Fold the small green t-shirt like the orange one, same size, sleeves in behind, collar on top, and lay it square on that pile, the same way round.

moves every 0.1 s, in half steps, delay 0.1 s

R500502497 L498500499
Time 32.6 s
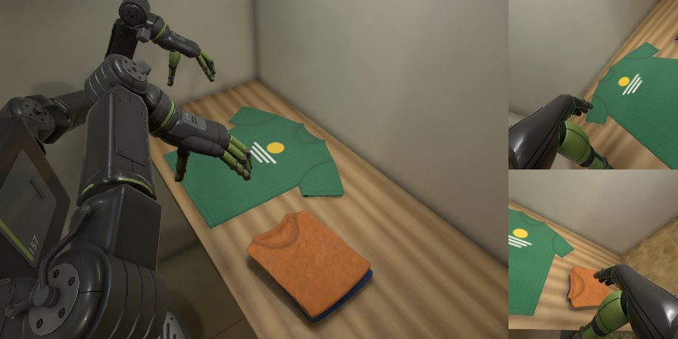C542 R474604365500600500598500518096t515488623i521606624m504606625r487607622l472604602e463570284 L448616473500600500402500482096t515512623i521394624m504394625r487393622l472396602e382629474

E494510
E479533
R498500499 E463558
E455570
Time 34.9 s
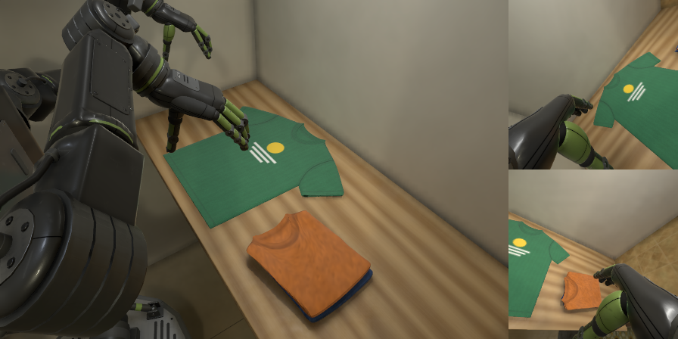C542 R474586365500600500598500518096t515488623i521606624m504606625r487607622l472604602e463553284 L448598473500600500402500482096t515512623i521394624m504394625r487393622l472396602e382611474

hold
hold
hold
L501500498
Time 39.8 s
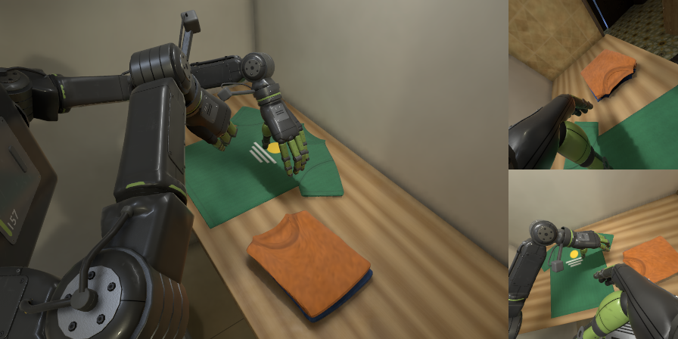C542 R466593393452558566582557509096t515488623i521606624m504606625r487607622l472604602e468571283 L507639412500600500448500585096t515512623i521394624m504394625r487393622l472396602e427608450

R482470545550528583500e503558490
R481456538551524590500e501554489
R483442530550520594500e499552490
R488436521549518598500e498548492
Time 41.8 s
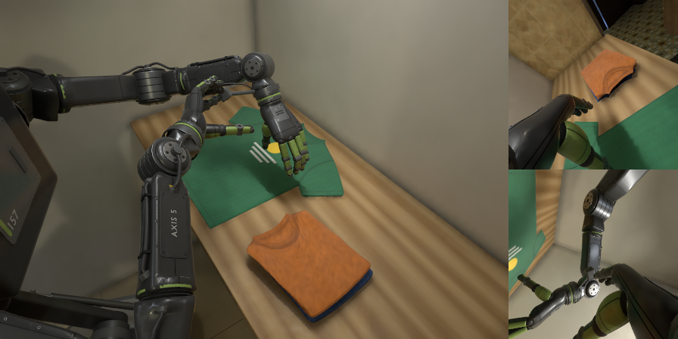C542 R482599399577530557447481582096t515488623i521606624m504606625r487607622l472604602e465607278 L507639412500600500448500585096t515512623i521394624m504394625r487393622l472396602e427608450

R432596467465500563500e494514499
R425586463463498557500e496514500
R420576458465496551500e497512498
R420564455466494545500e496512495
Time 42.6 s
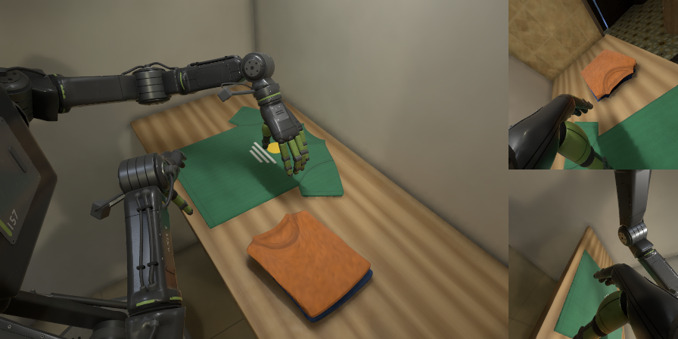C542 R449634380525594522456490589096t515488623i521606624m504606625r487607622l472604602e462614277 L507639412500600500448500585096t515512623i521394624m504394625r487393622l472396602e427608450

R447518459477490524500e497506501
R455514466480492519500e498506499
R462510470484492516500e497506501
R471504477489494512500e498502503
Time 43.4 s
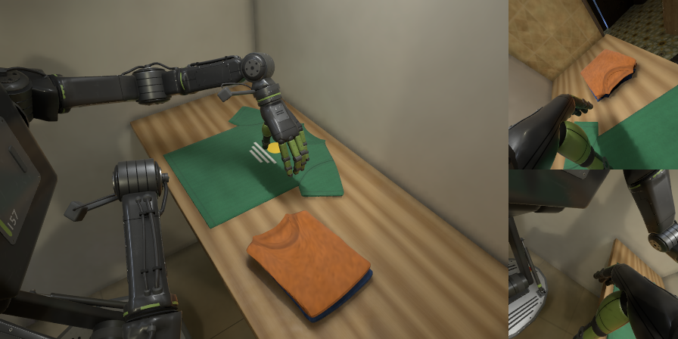C542 R433639367500600500448500585096t515488623i521606624m504606625r487607622l472604602e461616277 L507639412500600500448500585096t515512623i521394624m504394625r487393622l472396602e427608450

R498500499
hold
hold
R497502498
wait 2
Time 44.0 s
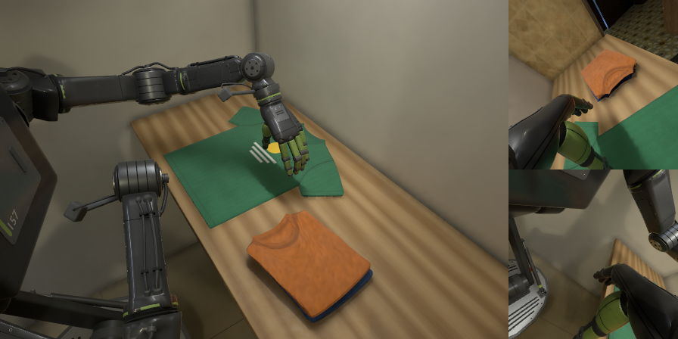C542 R433639366500600500448500586096t515488623i521606624m504606625r487607622l472604602e461616277 L507639412500600500448500585096t515512623i521394624m504394625r487393622l472396602e427608450

hold
B504503500
B513510500
B525519500
R503502506 B535527500
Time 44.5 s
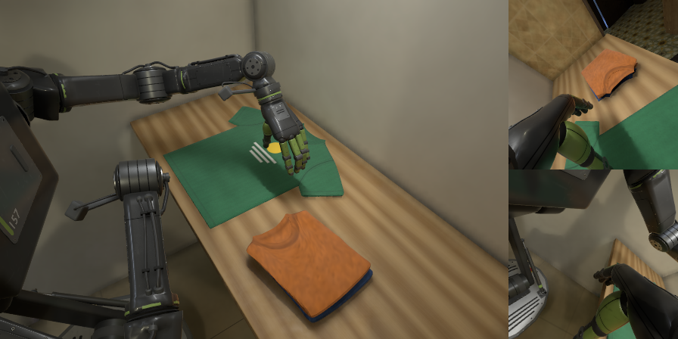C542 R434639368500600501448500586096t515488623i521606624m504606625r487607622l472604602e463616279 L508639413500600500448500585096t515512623i521394624m504394625r487393622l472396602e429608452

B543533500
R501502503 B546535500
B544534500
B538529501
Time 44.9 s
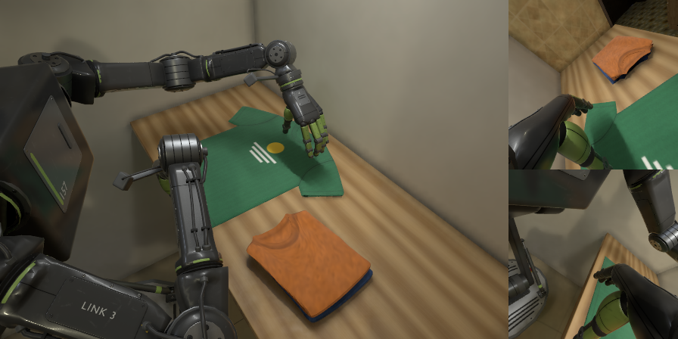C542 R449639385500600500448500586096t515488623i521606624m504606625r487607622l472604602e477616295 L523639430500600500448500585096t515512623i521394624m504394625r487393622l472396602e443608468

B530523501
B519514500
hold
hold
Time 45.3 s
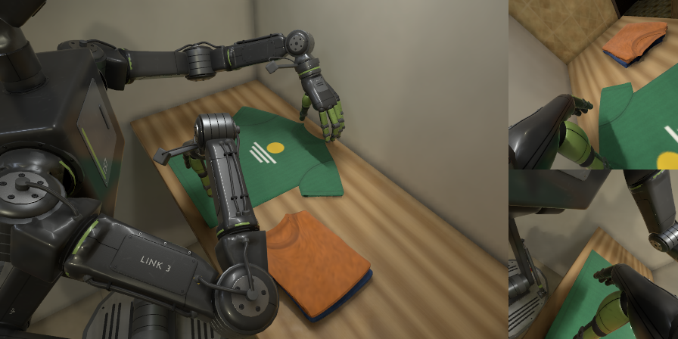C542 R460639398499600500448500585096t515488623i521606624m504606625r487607622l472604602e489616308 L535640443500600500448500585096t515512623i521394624m504394625r487393622l472396602e454608481

hold
hold
hold
hold
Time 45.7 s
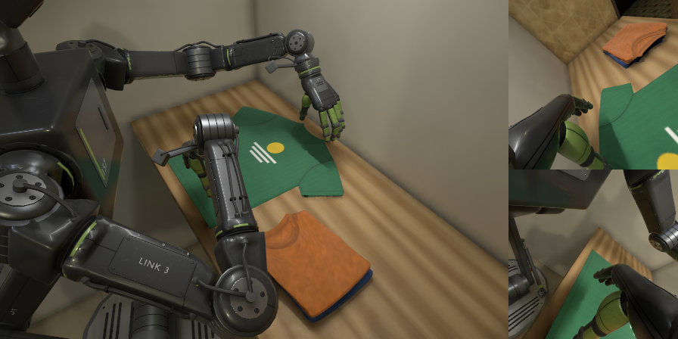C542 R460639397500600500448500586096t515488623i521606624m504606625r487607622l472604602e489616307 L534639442500600500448500585096t515512623i521394624m504394625r487393622l472396602e454608481

hold
R497506498t500502501i500498501m500498500r500498500l500498501 L498506499t500498501i500502501m500502500r500502500l500502501
R498514499t500511501i500488501m500488500r500488500l500491505 L500512500t500489501i500512501m500512500r500512500l500509505
R498518499m500488500r500488500 L502518501m500512500r500512500
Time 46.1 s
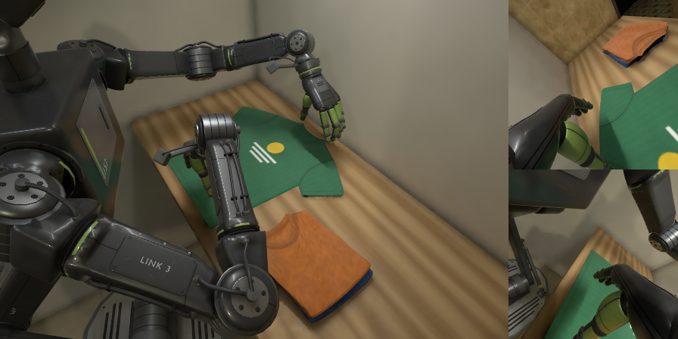C542 R460640397500600500448500585096t515488623i521605624m504606625r487606622l472604603e489616308 L534640442500600500448500585096t515512623i521395624m504394625r487394622l472396603e454608481

R498520499t500513500i500488500m500488500r500489500l501493503 L502520501t500487500i500512500m500512500r500512500l501507503
R497522498t500508500r500494500l501492503 L502522501t500492500l501508503
R497524498t500509501i500496500m500497500r500493500 L502522501t500491501i500504500m500503500r500507500
R497524496t500505500i500496500m500496500r500496500l499497501 L502524501t500495500i500504500m500504500r500504500l499503501
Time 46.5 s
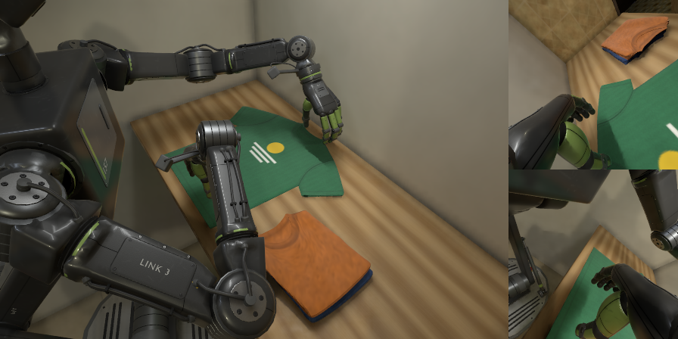C542 R460644397500600500448500586072t515503624i521590625m504591625r488592622l473591608e487618307 L535644443500600500448500585072t515497624i521410625m504409625r488408622l473409608e454610480

R497526496i500496500m500495500r500496500 L502526501i500501500m500501500r500504500
R497526498t500507500i500496500m500498500 L502526501t500488499i500506500m500503500
R497526498t500499500i500499500m500498500 L502524501t499500500i500502500m500503500l500498499
R497526498t500498500l500500499 L502524501t500495500i500504500
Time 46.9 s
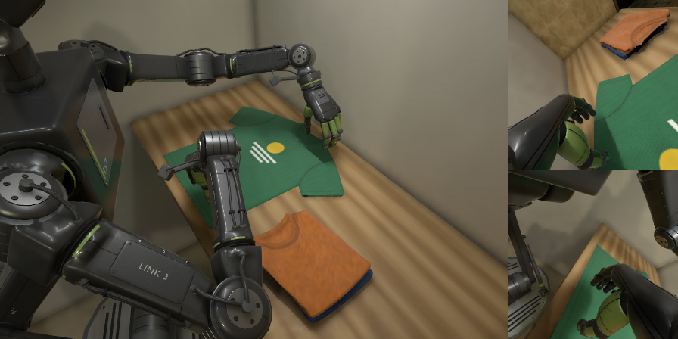C542 R460649397500600500448500585062t515510624i521585625m504587625r488587622l473586610e486621305 L536649443500600500448500585062t515489624i521414626m504411625r488414622l473414610e454612479

R497526498t500497500 L502524501t500506500i500499500l499496499
R497522498 L502522501l499496499
R497520498l499505498 L502520501l499496499
R497518498 L502516501l500497499
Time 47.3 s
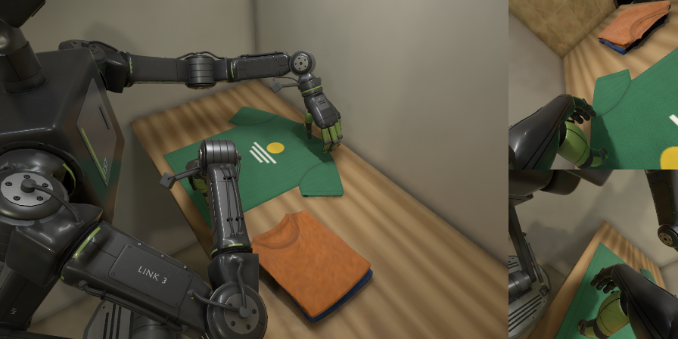C542 R459654397500600500448500586062t515508625i521585625m504586625r488586622l474582611e484623304 L537654444500600500448500585060t515490624i521415626m504414625r488414622l472412610e454613478

R499516497 L502512501
R498510499499500497500 L500508500
R498504499l500500499
hold
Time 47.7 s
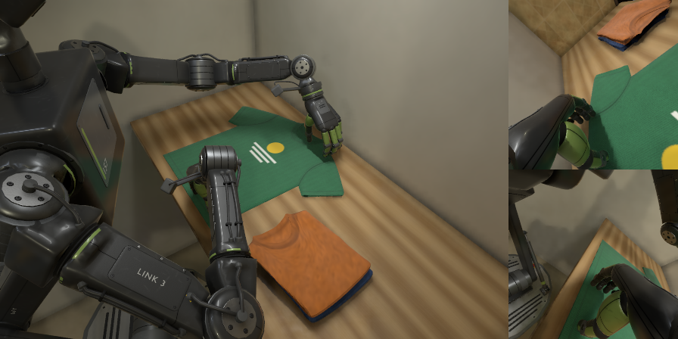C542 R459657396500600500448500586063t515508625i521585625m504586625r488586622l473584611e483625303 L538657444500600500448500585062t515492624i521415625m504414625r488414622l472410609e455614477

Rl500500499
Rl499506498
R498504499 L498504499
R498510499 L498510499
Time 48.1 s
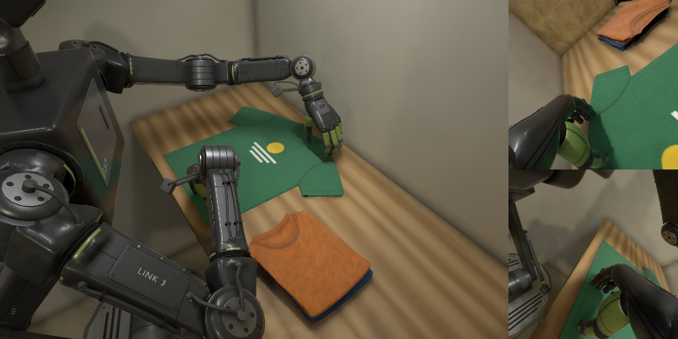C542 R459657396501600500448500585063t515508625i521585625m504586625r488586622l474583611e483625304 L537657444500600500448500585062t515492624i521415625m504414625r488414622l472410609e455614477

R498514499 L498512499
R498512499 L498512499
R498508499
hold
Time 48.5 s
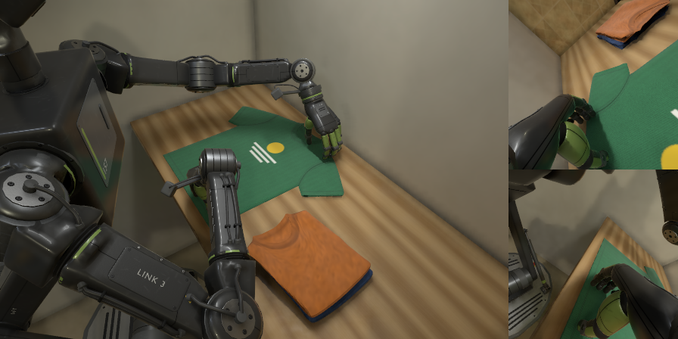C542 R459659396501600500448500585063t515508625i521585625m504586625r488586622l474584611e482625303 L537659444500600500448500585062t515492624i521415625m504414625r488414622l472410609e454615476

hold
hold
R497504501 L497504501
R497508501 L497508501
hold
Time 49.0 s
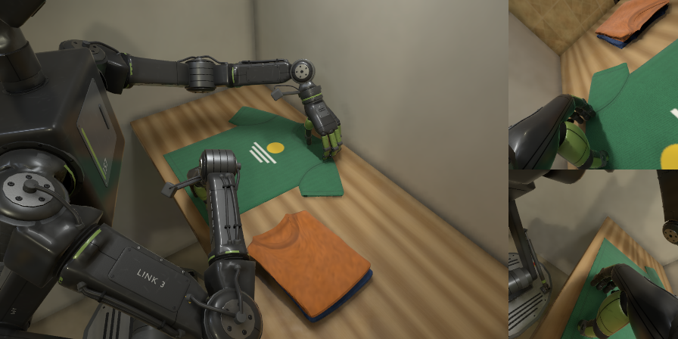C542 R459660396501600500448500586063t515508625i521585625m504586625r488586622l474584611e482626303 L537660444500600500448500585062t515492624i521415625m504414625r488414622l472410609e454615476

hold
hold
R498504499 L498504499
R498506499 L498506499
R498506499
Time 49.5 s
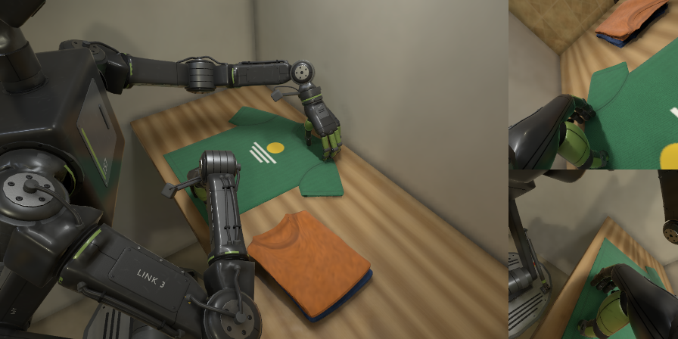C542 R459661396501600500448500585063t515508625i521585625m504586625r488586622l474584611e482626303 L537661444500600500448500585062t515492624i521415625m504414625r488414622l472410609e454616476

hold
hold
L500506500i500499500
L500508500
hold
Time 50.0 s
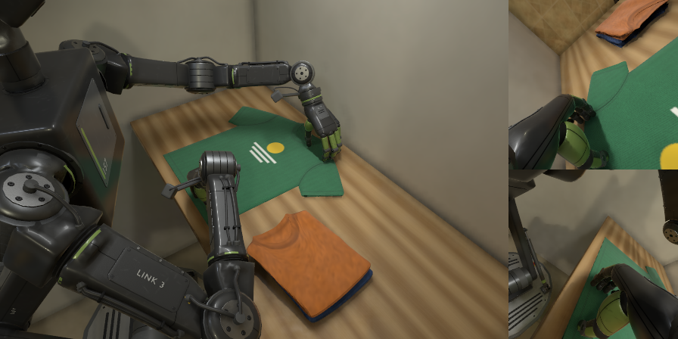C542 R459661396501600500448500586063t515508625i521585625m504586625r488586622l474584611e482626303 L537661444501600500448501585062t515492624i521415625m504415625r488414622l472410609e454616476

hold
R499506497501500503500t500504500i500495500m500495500r500495500l499502499 L498506499500500500500t500495500i500505500m500505500r500505500l500504500
Rl499502499 Ll500504500
R499506497502500501500i500495500m500495500r500495500l499502499 L497506501500500500500t500495500i500505500m500505500r500505500l500503500
Rt500505500i500495500m500495500r500495500l499503498 Lt500495500i500505500m500505500r500505500l499499499
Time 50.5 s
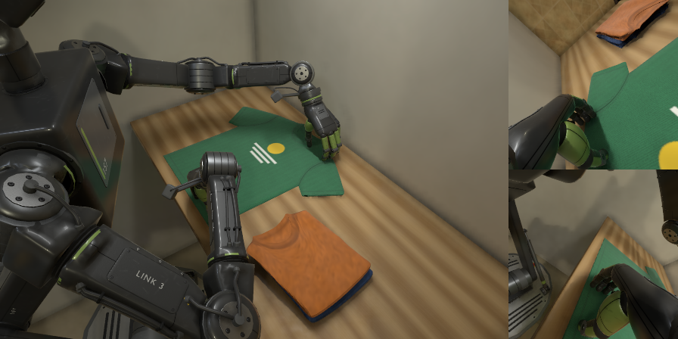C542 R459661396500600501448499586058t515509625i521581625m504581625r488581622l474582611e482626303 L538661444501600499448501585055t515489624i521419625m504419625r488419622l473417611e454616476

Ri500495500m500495500r500495500l499504498 Li500505500m500505500r500505500l499497498
Ri500495500m500495500r500495500l499507498 Lt500496500i500505500m500505500r500505500l499493498
Rt501505500i500495500m500495500r500495500l499508498 Lt500495500i500505500m500505500r500505500l499492498
Rt501505500i500495500m500495500r500495500 Li500505500m500505500r500505500
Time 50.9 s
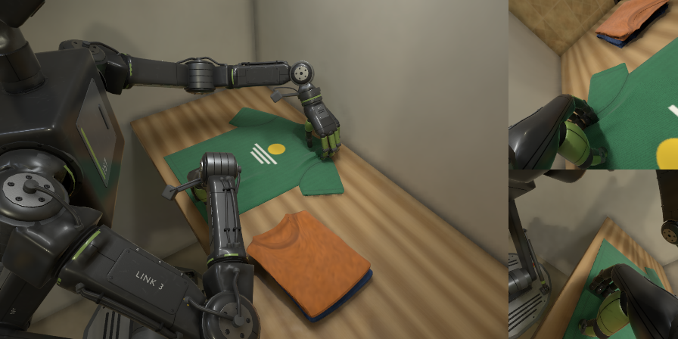C542 R459661396500600501448499586051t514510624i521576626m504576625r488576622l473584611e482626302 L537661444501600499448502585047t515486624i521423625m504424625r488424622l473415610e454616476

Rt501505500i500495500m500495500r500495500 Lt500495500i500505500m500505500r500505500
Rt500506500i500495500m500495500r500495500 Lt500495500i500505500m500505500r500505500
Ri500494500m500495500r500495500 Li500505500m500505500r500505500
Rt500506500i500494500m500495500r500495500 Lt500495500i500505500m500505500r500505500
